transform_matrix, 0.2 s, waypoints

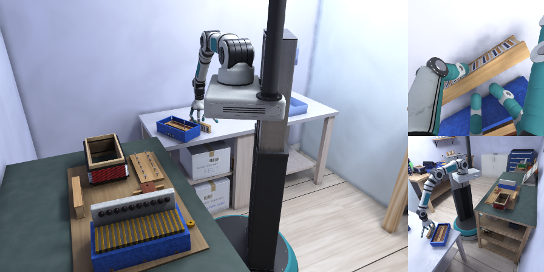R 285 -601 722, 0 0 -100, 58 82 0, 42, tips 0 -30 147, 113 -37 129, 17 23 146, -17 23 147, -113 -37 129. Base. Camera 49 1211 1510, 10 -89 -44, -99 -11 -1
matrix: -0.815 0.579 -0.003 0.285 0.579 0.815 -0.003 -0.601 0.001 -0.004 -1.000 0.722; gripper: 0.042; thumb: 0.000 -0.030 0.147; index: 0.113 -0.037 0.129; middle: 0.017 0.023 0.146; ring: -0.017 0.023 0.147; little: -0.113 -0.037 0.129
base: 0.000 0.000 0.000

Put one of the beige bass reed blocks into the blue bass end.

matrix: -0.810 0.586 -0.003 0.285 0.586 0.810 0.000 -0.602 0.002 -0.002 -1.000 0.708; index: 0.114 -0.037 0.128; middle: 0.017 0.023 0.147; ring: -0.017 0.024 0.147
